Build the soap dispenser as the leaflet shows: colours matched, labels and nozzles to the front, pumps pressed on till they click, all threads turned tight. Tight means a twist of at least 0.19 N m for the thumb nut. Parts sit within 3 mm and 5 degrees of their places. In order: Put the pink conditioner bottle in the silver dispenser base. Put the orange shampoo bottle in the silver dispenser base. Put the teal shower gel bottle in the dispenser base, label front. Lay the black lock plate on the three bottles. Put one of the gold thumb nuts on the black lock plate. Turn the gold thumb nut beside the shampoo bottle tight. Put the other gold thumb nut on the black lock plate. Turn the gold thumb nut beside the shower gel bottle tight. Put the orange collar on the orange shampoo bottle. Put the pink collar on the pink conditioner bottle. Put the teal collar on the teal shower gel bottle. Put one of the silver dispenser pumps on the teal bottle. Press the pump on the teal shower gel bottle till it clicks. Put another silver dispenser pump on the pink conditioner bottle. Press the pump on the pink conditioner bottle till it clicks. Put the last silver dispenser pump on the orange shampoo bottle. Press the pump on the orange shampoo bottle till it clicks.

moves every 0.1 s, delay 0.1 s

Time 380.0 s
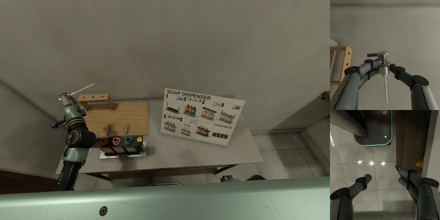C555 R572680254500600500494500600060t500461645i512538646m488538646e601591187 L388609339445499583511401506019t500518645i512485646m488478646e410621212

L503498498496504509500
hold
R500500501
hold
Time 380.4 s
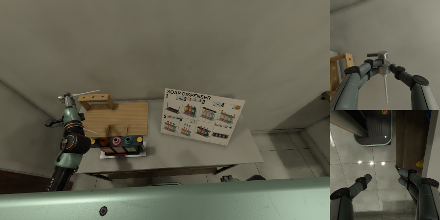C555 R572680254500600500494500600060t500461645i512538646m488538646e602591187 L390608338452497588531406514019t500518645i512485646m488478646e405618209

L500499499500500501500
L503499496496503511500
L508500493491507524500
L512501491488510531500
